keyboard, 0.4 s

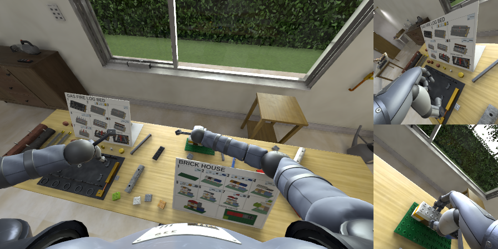R 60 699 447, 1 100 2, 18 -2 98, 25, tips 14 28 124, 22 68 125, 5 68 125, -10 43 56, -22 42 51. L -388 551 261, 0 100 0, 76 0 -65, 26, tips 16 -18 106, 16 -76 108, 6 -44 74, -10 -40 66, -22 -39 59. Base. Head 0 52. Camera 767, 0 78 62, 100 0 0

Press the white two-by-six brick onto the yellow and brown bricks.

R> a1 r5 x15 thumb -4 -20 13 index 1 12 5 middle 0 11 6
